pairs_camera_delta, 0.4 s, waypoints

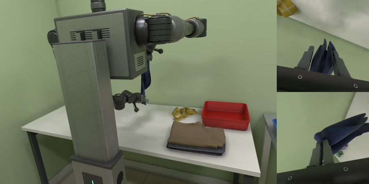R 50 -238 1362, -9 26 96, 15 96 -25, 4. L 45 67 1433, 55 17 82, -84 10 54, 43. Base. Camera 636, -8 -95 -30

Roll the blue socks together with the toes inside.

R: position x=+0 y=+0 z=+0 rotation rx=+0.0 ry=+0.0 rz=+0.1 grip=-2 | L: position x=+0 y=+0 z=+0 grip=-43 | base forward=+0 left=+0 turn_left=+0.0
